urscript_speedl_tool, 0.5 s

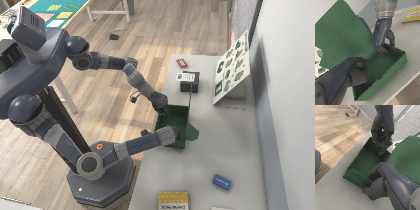R -22 934 589, -1 100 -3, 23 3 97, 6, tips 16 31 123, 20 51 125, 4 52 125, -12 56 121, -27 52 109. L -54 883 732, 6 100 -2, -92 6 38, 0, tips 32 -78 94, 28 -107 122, 5 -40 64, -10 -38 59, -22 -37 55. Base. Camera 973, -6 74 67, 100 8 0

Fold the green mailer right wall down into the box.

speedl(in_tool([0.000, 0.000, 0.000, 0.00, 0.00, 0.00]), a=5) # right
rq_move(255) # right
set_thumb([0.000, -0.005, 0.002]) # right
set_index([0.001, 0.002, 0.002]) # right
set_middle([0.000, 0.000, 0.000]) # right
set_ring([0.000, -0.002, 0.000]) # right
set_little([0.000, 0.000, 0.000]) # right
speedl(in_tool([0.158, 0.053, -0.016, 0.15, 0.01, 0.14]), a=5) # left
rq_move(255) # left
set_thumb([0.000, 0.000, 0.000]) # left
set_index([0.000, 0.000, 0.000]) # left
set_middle([0.000, 0.000, 0.000]) # left
set_ring([0.000, 0.000, 0.000]) # left
set_little([0.000, 0.000, 0.000]) # left
set_base([0.000, 0.000, 0.000])
